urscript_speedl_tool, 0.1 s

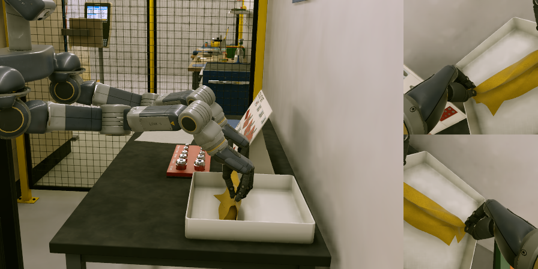R 105 449 1027, 0 100 0, 100 0 -5, 0, tips 15 36 125, 21 49 125, 5 50 127, -12 47 122, -28 49 110. L 115 449 1230, -1 100 0, -100 -1 5, 0, tips 15 -41 125, 21 -52 126, 3 -51 125, -12 -47 122, -28 -49 109. Base. Camera 554, 1 27 96, 100 -2 0

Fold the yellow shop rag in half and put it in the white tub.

speedl(in_tool([0.005, 0.001, 0.004, 0.00, 0.00, 0.00]), a=5) # right
rq_move(255) # right
set_thumb([0.000, 0.000, 0.000]) # right
set_index([0.000, 0.000, 0.000]) # right
set_middle([0.000, 0.000, 0.000]) # right
set_ring([0.000, 0.000, 0.000]) # right
set_little([0.000, 0.000, 0.000]) # right
speedl(in_tool([-0.002, -0.011, -0.001, -0.01, 0.00, 0.04]), a=5) # left
rq_move(255) # left
set_thumb([0.000, 0.000, 0.000]) # left
set_index([0.000, 0.000, 0.000]) # left
set_middle([0.000, 0.000, 0.000]) # left
set_ring([0.000, 0.000, 0.000]) # left
set_little([0.000, 0.000, 0.000]) # left
set_base([0.000, 0.000, 0.00])
